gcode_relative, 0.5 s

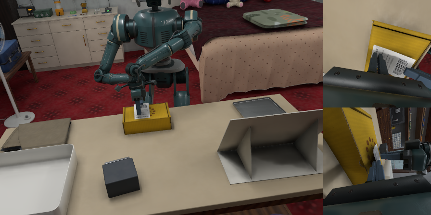R 502 -40 895, 95 22 -24, 24 5 97, 0. L 594 -31 900, 20 5 -98, -95 -22 -21, 4. Base. Camera 1714 275 1593, -85 -15 -51, -12 99 -8

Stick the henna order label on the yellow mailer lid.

T2 G91 G1 X0.4 Y-0.3 Z-15.1 A0.0 B0.0 C0.0 S7.0
